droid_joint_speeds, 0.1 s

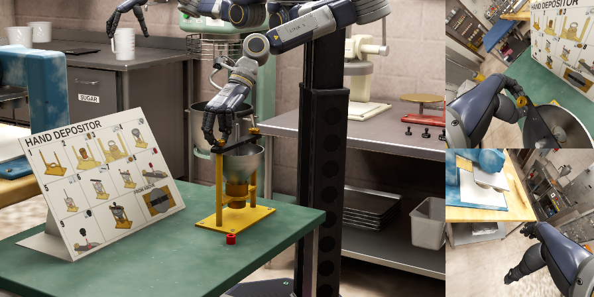R joints 61 96 -62 108 77 -89 45, 483 -239 1197, 0 0 -100, 100 0 0, 96, tips 15 -12 123, 21 106 124, 4 106 125, -13 107 122, -28 104 102. L joints 106 102 -109 113 62 -41 55, 363 494 1011, 0 0 -100, -85 -53 0, 21, tips 16 -29 124, 24 -64 124, 6 -65 124, -10 -42 56, -22 -41 52. Torso joints 643. Base. Camera 764 2041 1419, -25 -93 -26, -97 26 0

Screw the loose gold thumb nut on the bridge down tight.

[0.00, 0.00, 0.00, 0.00, 0.00, 0.00, 0.00, 0.00, 0.000, 0.000, 0.000, 0.000, 0.000, 0.000, 0.000, 0.000, 0.000, 0.000, 0.000, 0.000, 0.000, 0.000, 0.000, -0.03, -0.04, 0.03, 0.04, -0.15, -0.16, 0.28, 0.92, 0.000, 0.071, 0.020, 0.011, -0.040, 0.010, 0.001, -0.040, 0.010, 0.012, 0.012, 0.002, 0.000, 0.000, 0.000, 0.000, 0.000, 0.000, 0.00]
